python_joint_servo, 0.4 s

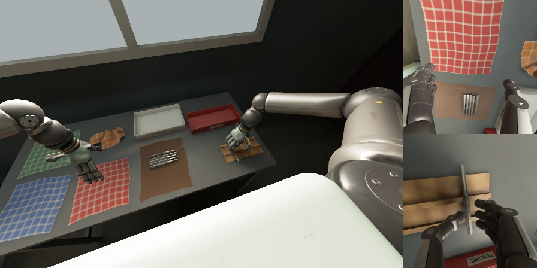R joints 76 65 -103 104 -59 -2 38, 450 -323 873, 0 20 -98, 2 98 20, 18, tips 0 -19 145, 23 18 146, 0 17 147, -23 18 147. L joints 110 54 -126 106 -68 5 -41, 498 339 987, 1 0 -100, 100 0 1, 126, tips 0 76 145, 23 -74 147, 0 -74 147, -23 -74 147. Torso joints 827. Base. Head -18 54. Camera 124 -23 1544, 56 -18 -81, -31 -95 0
right.servo_j([1.334, 1.134, -1.801, 1.813, -1.031, -0.038, 0.655])
right.gripper.move(0.018)
right.move_thumb(0.000, -0.019, 0.145)
right.move_index(0.023, 0.018, 0.146)
right.move_middle(0.000, 0.017, 0.147)
right.move_ring(-0.023, 0.018, 0.147)
left.servo_j([1.918, 0.949, -2.204, 1.853, -1.180, 0.089, -0.711])
left.gripper.move(0.126)
left.move_thumb(0.000, 0.076, 0.145)
left.move_index(0.023, -0.074, 0.147)
left.move_middle(0.000, -0.074, 0.147)
left.move_ring(-0.023, -0.074, 0.147)
torso.move(0.827)
base.move(0.000, 0.000, 0.000)
head.move(-0.315, 0.941)

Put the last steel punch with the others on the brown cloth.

right.servo_j([1.335, 1.130, -1.800, 1.813, -1.032, -0.040, 0.659])
right.move_thumb(0.000, -0.019, 0.144)
